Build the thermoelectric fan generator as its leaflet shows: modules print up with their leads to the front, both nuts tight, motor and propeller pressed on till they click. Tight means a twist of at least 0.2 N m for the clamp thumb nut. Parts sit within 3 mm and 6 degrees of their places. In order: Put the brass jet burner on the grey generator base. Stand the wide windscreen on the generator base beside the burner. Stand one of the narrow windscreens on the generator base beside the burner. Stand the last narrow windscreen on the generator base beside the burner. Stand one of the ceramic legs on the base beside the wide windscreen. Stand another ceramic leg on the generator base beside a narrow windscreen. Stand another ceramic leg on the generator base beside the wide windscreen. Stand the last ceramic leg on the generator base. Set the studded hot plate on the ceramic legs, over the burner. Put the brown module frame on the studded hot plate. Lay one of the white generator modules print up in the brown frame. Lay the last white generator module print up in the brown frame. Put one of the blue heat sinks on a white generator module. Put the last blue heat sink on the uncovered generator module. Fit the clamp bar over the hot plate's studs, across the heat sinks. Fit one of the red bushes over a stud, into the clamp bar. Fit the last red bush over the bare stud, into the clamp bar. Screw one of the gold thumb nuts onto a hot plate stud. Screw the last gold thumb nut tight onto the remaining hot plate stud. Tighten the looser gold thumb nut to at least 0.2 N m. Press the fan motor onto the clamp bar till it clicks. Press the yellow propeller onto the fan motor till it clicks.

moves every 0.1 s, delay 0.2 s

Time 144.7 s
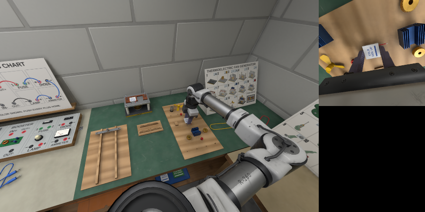C543 R547645369500600500514500401039e580579286

hold
R500496500
R499491500
R498486501
R496482502
R491477504500499500500
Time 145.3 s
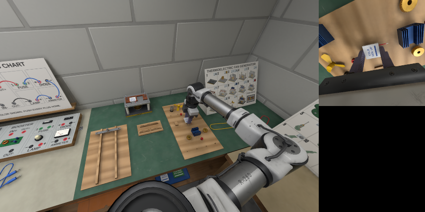C543 R547642369500600500514500401039e580577286

R484472507500498500500
R474469511499497500500
R465468515499497500500e484488526
R458471518500498500500
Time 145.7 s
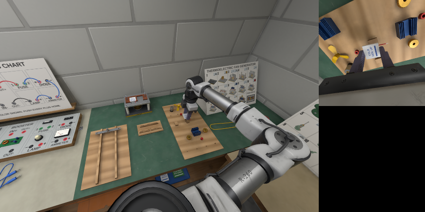C543 R542633371500600500516500401039e577572291

R455474519500498500500
R454476520500498500500
R452478520500497500500
R452481520
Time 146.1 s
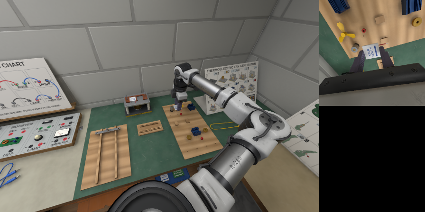C545 R521622373500600499519499402039e566569296

R451482521501498500500
R451483521501498500500
R451483521501497500500
R451485521
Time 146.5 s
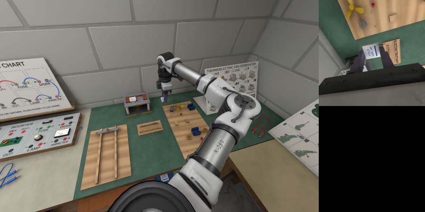C545 R503615381500600500522500402039e552564310

R450487522500498501500
R449492522500498500500
R451499521501498500500
R461512516
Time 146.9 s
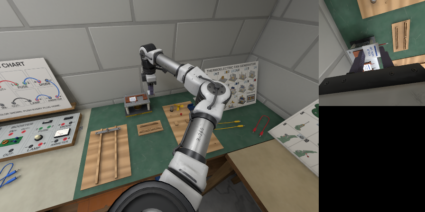C545 R483609390500600499525499403039e534562321

R475525511
R489529506
R496526502
R500520500
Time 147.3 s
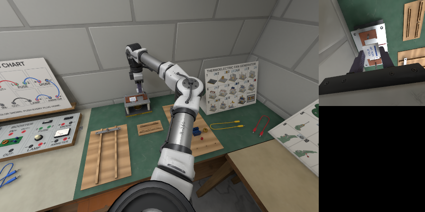C545 R469615397500600500526500403039e523566326

R501516500
R501511500
R500508500
hold
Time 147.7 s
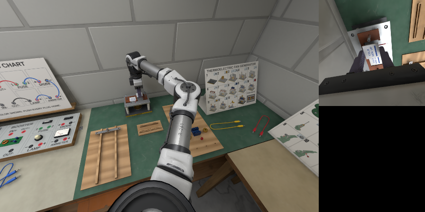C545 R469623397500600500526500403039e524569326

hold
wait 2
R501502499
R501505498
R500506499
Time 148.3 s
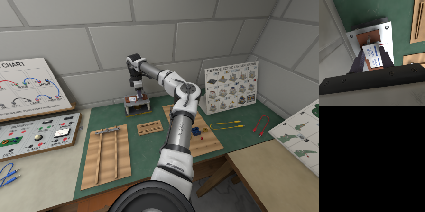C545 R469625397500600500526500403039e524570326

R500505500
R500503500
hold
hold
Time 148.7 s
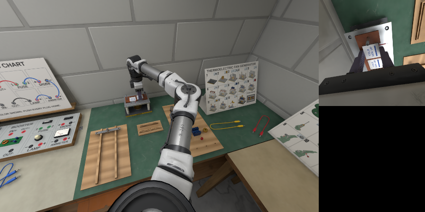C545 R469627396500600500526500403039e525571326

R500500500500500500514
R500500500500500500513
hold
hold
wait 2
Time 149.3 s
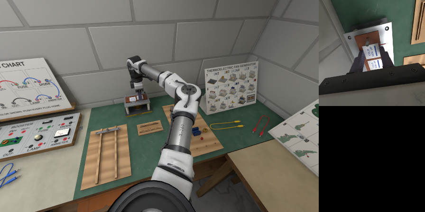C545 R469627396500600500526500403050e525571326

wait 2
R500495500
R500491500
R500485500
R501480500
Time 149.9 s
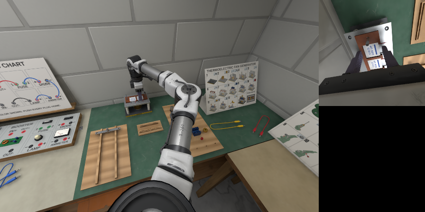C545 R469625396500600500526500403052e525570326

R507474500
R516471499
R533477499
R547487498499499500500
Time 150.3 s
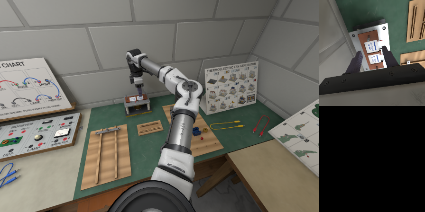C544 R471614398500600500527500404052e526564327

R556499498
R558505499500498500500
R558510499
R558511498500499500500
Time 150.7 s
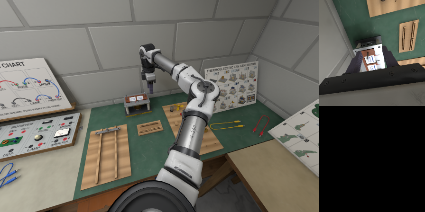C545 R496613395500600500528500404052e539564319

R558512498499499500500
R558512498500498500500
R557513498500498499500
R557513498
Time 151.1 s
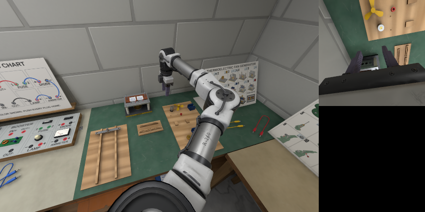C545 R517618394499600500530500405052e551567311

R557514499500499500500
R556516499500498500500
R551519498
R545521498500499500500
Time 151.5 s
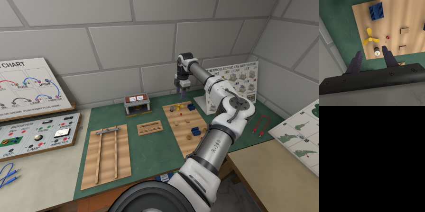C545 R543625393500600500532500405052e559570305

R534520499500499500500
R524519500500498499500
R514517500
R508514500
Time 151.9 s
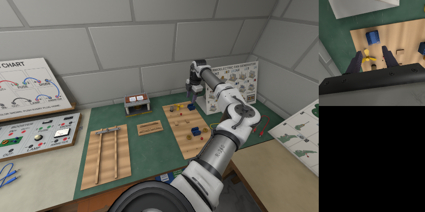C545 R556633392500600500534499406052e561575303

R503511500
R501509500
hold
hold
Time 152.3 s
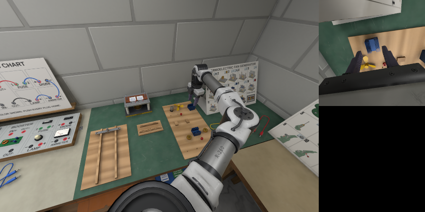C545 R557637392500600500534500406052e562577303

hold
R500505499
R500511499
R501515498
R501515499
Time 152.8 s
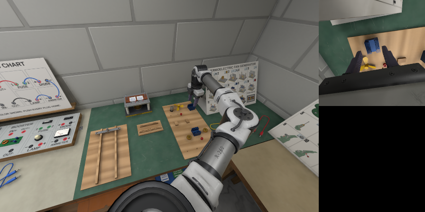C545 R557639392501600500534500406052e562578302

R500514499
R499512500500500501500
R500509500
R500506500
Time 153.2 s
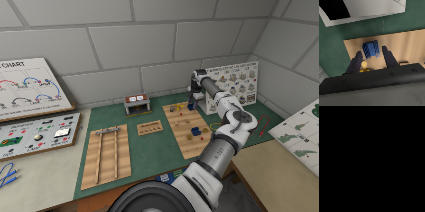C545 R557645391500600500534500406052e563581302

hold
R500501500
hold
hold
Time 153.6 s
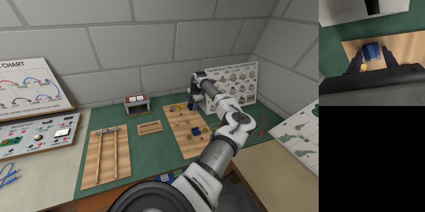C545 R558647391500600500534500406052e563582302

R500500500500500500478
hold
hold
hold
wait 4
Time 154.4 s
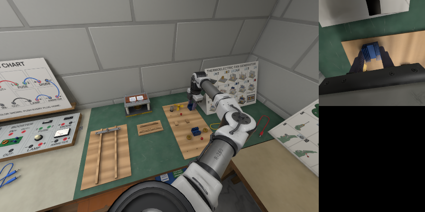C545 R558647391500600500534500406039e563582302

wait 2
R500496500
R500491500
R498484500
R495480500
R489474500500501500500
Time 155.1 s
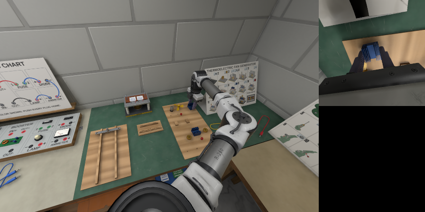C545 R557642391500600500534500406039e563580302

R481470500
R469467500500501500500
R460467500500501500500
R453469500500501500500
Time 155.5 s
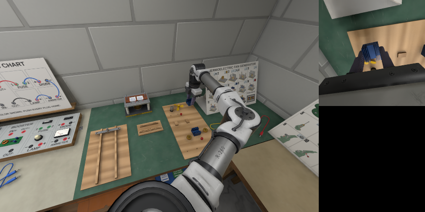C545 R550632391500600500533500406039e562574303

R449473499499501500500
R447477500499501500500e484492513
R446480500500502500500e483493514
R445483500
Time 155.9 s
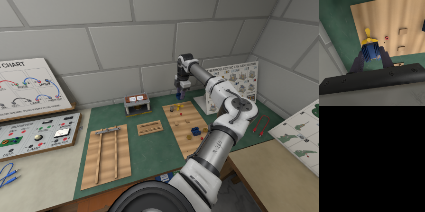C545 R527619392500600499531500405039e556569307

R444483500
R444484500500501501500
R444485500
R445485500500501500500
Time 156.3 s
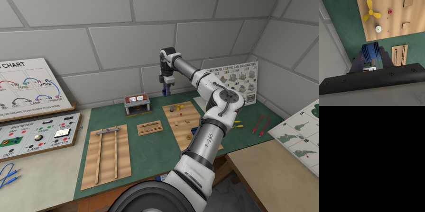C543 R508611399500600500530500405039e550563320

R444485500500501500500
R444486500
R444488500500501500500
R443493500500501500500
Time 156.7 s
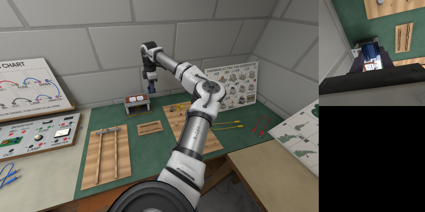C543 R485605399500600500529500404039e537560327

R444500500500501501500
R454513500
R468524500
R484529500
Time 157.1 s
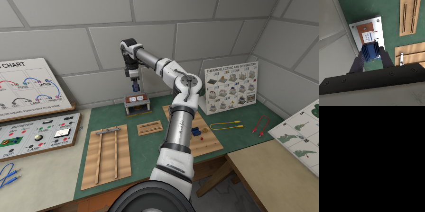C543 R463605399500600499528499404039e521559333

R495526500
R500522500
R501516500
R500511500
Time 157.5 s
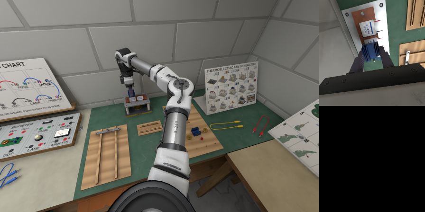C543 R457616398499600500528500404039e519564333

R500508500
hold
hold
hold
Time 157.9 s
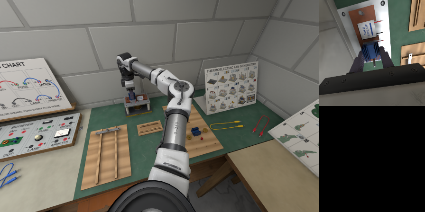C543 R459620399499600499528500404039e520567334

R500500500
R501502500500501500500
R501504501
R500506501
R500506500
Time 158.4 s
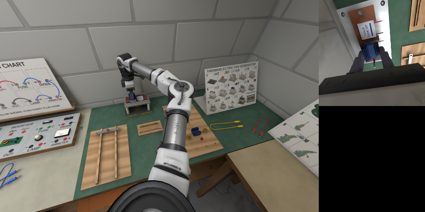C543 R459621400499600500527500404039e521567334

R500506500
hold
hold
hold
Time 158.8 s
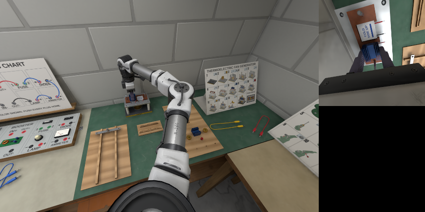C543 R459623400499600500527500404039e521568334

hold
R500501500500500500514
R500501500500500500513
hold
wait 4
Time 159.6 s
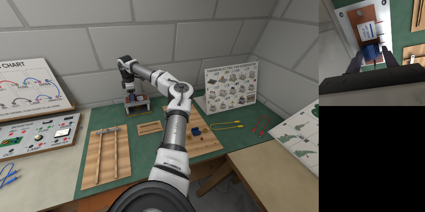C543 R459623400499600500527500404052e520568334

hold
R500496500
R500491500
R501485500
R502482499
R510479495
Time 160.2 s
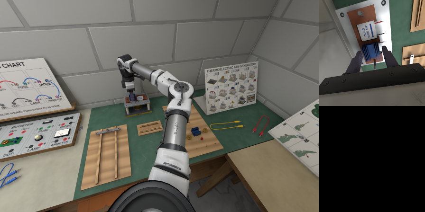C543 R459620400499600500527500404052e520566334

R520479489
R533485483
R542492478
R548499475
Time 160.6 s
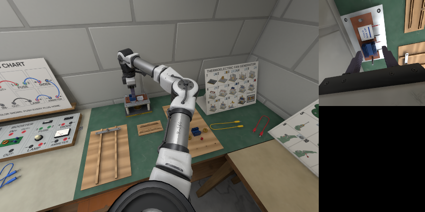C543 R463612395499600500528500404052e528561330

R550504474
R550507473
R549508473
R549509474
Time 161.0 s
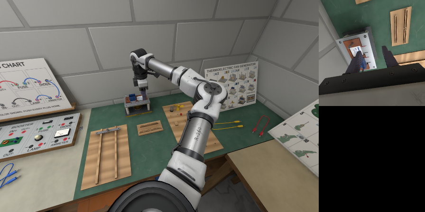C543 R484612386499600500527501404052e549562320

R550509474499500499500
R550509474
R549509474
R549509474
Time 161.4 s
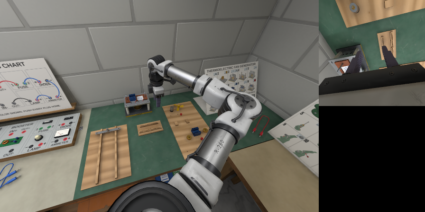C543 R507616374500600500527500404052e565564306

R550509474
R550509474
R549509474
R548510475e520510458
